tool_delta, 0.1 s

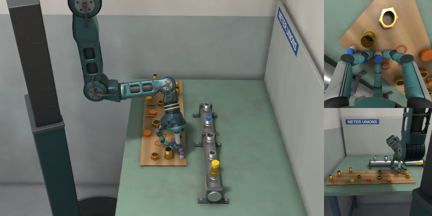R 42 1102 1246, 0 100 0, -34 -1 94, 30, tips 0 -24 153, 20 12 153, -20 12 153. Base. Camera 1960, 0 60 80, 100 0 0

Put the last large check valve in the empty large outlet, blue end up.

R500500500500500500493t500504500i496498500m503498500 B500500500
